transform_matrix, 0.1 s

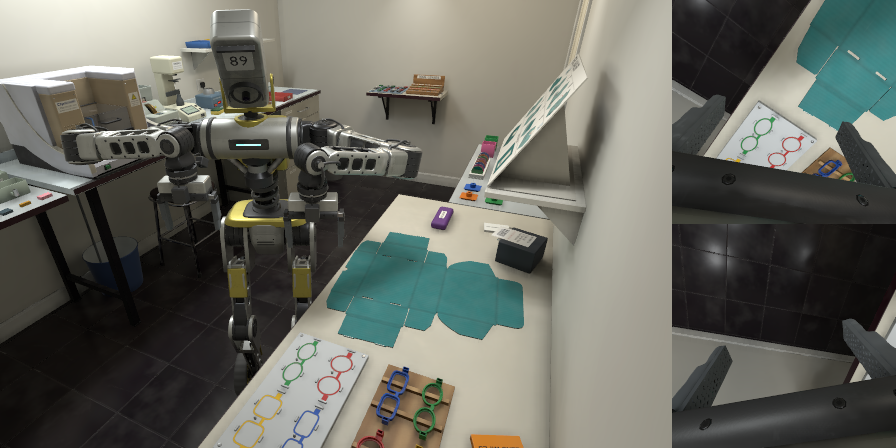R 393 -92 256, 0 0 -100, 0 100 0, 110. L 428 211 226, 0 0 -100, 0 100 0, 110. Base. Camera 1268 290 736, -88 -3 -48, -2 100 -2
right matrix: -1.000 0.002 0.000 0.393 0.002 1.000 0.001 -0.092 0.000 0.001 -1.000 0.256; gripper: 0.110
left matrix: -1.000 -0.001 0.000 0.428 -0.001 1.000 -0.001 0.211 0.000 -0.001 -1.000 0.226; gripper: 0.110
base: 0.000 0.000 0.000

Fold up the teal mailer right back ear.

right matrix: -1.000 0.001 0.000 0.393 0.001 1.000 0.001 -0.092 0.000 0.001 -1.000 0.256
left matrix: -1.000 0.000 0.000 0.428 0.000 1.000 -0.001 0.211 0.000 -0.001 -1.000 0.226
base: 0.045 0.000 0.001
